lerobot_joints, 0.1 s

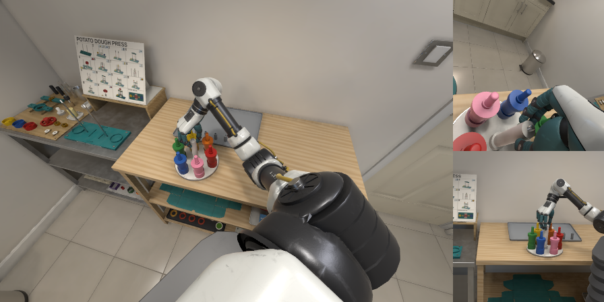R joints 31 29 96 69 -109 -56, 482 -286 138, 0 1 -100, 22 98 1, 20, tips 15 25 125, 24 60 126, 7 60 126, -10 40 66, -21 39 59. Torso joints 400. Base. Head -44 50. Camera 52 -58 648, 45 -45 -77, -70 -72 1
{"j1.pos": 31.2, "j2.pos": 29.3, "j3.pos": 96.1, "j4.pos": 69.2, "j5.pos": -109.1, "j6.pos": -55.8, "grip.pos": 21, "thumb_x.pos": 15.2, "thumb_y.pos": 24.5, "thumb_z.pos": 124.6, "index_x.pos": 24.0, "index_y.pos": 60.2, "index_z.pos": 126.1, "middle_x.pos": 6.6, "middle_y.pos": 59.8, "middle_z.pos": 125.9, "ring_x.pos": -9.5, "ring_y.pos": 40.0, "ring_z.pos": 65.8, "little_x.pos": -21.0, "little_y.pos": 39.3, "little_z.pos": 59.2, "t1.pos": 399.8, "forward.pos": 0.0, "left.pos": 0.0, "turn_left.pos": 0.0, "pan.pos": -44.2, "tilt.pos": 49.7}

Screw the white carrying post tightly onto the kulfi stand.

{"j1.pos": 30.9, "j2.pos": 29.6, "j3.pos": 96.5, "j4.pos": 69.2, "j5.pos": -108.5, "j6.pos": -54.8, "grip.pos": 4, "thumb_x.pos": 15.7, "thumb_y.pos": 37.7, "thumb_z.pos": 121.6, "index_x.pos": 23.0, "index_y.pos": 56.9, "index_z.pos": 124.0, "middle_x.pos": 6.1, "middle_y.pos": 54.2, "middle_z.pos": 123.4, "ring_x.pos": -9.5, "ring_y.pos": 40.0, "ring_z.pos": 63.3, "little_x.pos": -21.0, "little_y.pos": 39.3, "little_z.pos": 57.2, "t1.pos": 399.8, "forward.pos": 0.1, "left.pos": 0.0, "turn_left.pos": 0.0, "pan.pos": -44.1, "tilt.pos": 49.7}
